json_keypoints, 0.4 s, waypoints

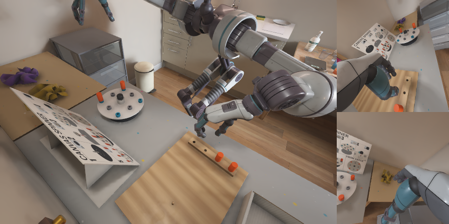R 747 -105 1160, 0 0 -100, 100 0 0, 119, tips 21 -14 152, 30 130 154, 6 130 155. L 532 569 948, 1 -1 -100, -86 50 -1, 35, tips 21 -31 153, 34 -86 154, 9 -86 154. Camera 861 782 1405, -37 -58 -72, -87 48 6
{"right": {"points": [747.5, -104.9, 1279.6, 678.0, -104.8, 1159.6, 817.0, -104.8, 1159.6], "thumb": [21.3, -13.6, 151.9], "index": [29.9, 129.6, 153.6], "middle": [5.7, 130.3, 154.5]}, "left": {"points": [531.3, 571.0, 1067.8, 508.5, 583.1, 947.5, 555.8, 555.6, 948.2], "thumb": [21.3, -30.8, 152.8], "index": [33.6, -85.9, 154.3], "middle": [8.7, -86.0, 154.0]}}

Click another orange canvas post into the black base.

{"right": {"points": [747.4, -104.9, 1279.7, 677.8, -104.8, 1159.7, 816.8, -104.9, 1159.7], "index": [30.0, 129.5, 153.6], "middle": [5.7, 130.2, 154.5]}, "left": {"points": [507.9, 634.9, 1032.7, 484.3, 647.7, 912.5, 531.9, 620.3, 912.8], "thumb": [21.4, -30.6, 152.9], "index": [33.5, -85.9, 154.0], "middle": [8.8, -86.1, 154.0]}}
